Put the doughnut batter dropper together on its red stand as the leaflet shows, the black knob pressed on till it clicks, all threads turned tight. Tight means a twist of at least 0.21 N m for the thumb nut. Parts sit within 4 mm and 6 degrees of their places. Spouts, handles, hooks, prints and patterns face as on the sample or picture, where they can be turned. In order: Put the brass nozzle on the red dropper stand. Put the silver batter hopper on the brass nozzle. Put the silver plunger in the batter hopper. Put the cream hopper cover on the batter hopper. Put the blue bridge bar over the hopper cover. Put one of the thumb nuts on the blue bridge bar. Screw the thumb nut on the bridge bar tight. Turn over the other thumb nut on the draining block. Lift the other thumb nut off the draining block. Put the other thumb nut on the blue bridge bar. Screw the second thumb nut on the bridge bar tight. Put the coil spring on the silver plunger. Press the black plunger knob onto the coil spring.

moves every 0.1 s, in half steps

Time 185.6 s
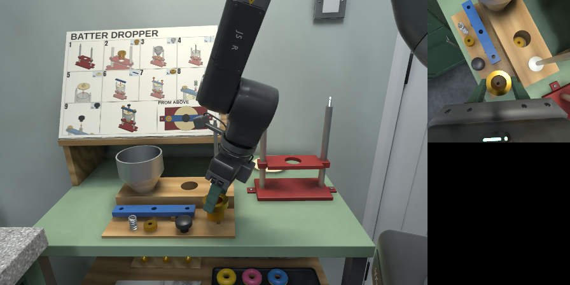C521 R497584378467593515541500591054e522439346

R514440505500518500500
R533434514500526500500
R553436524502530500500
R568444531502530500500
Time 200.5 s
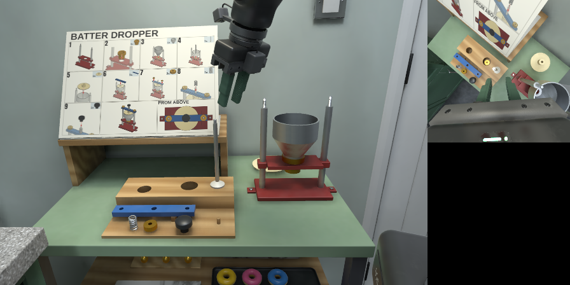C521 R505537399476594526574500567030e548418322

R462538499502510500500
R482528503500506500500
R496514502
R500504500
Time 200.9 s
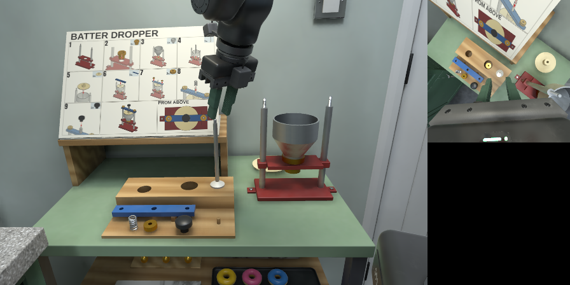C521 R501543400477594527577500564030e542421326

hold
hold
R498512502
R495530508500500502500
R489546513
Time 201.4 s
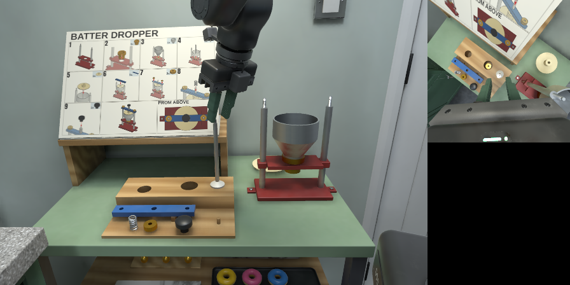C521 R500545400477593527576500564030e540423328

R487554515
R489546513
R493532508
R498514502
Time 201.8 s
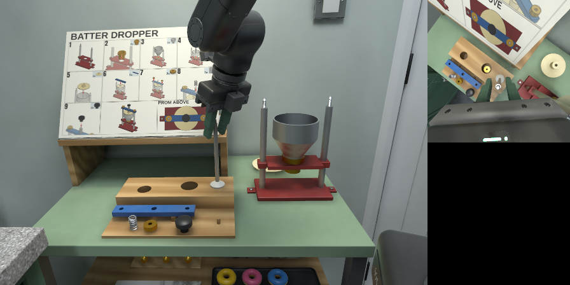C521 R498556404477593527577501564030e534428336

hold
hold
R502498496502500500470
hold
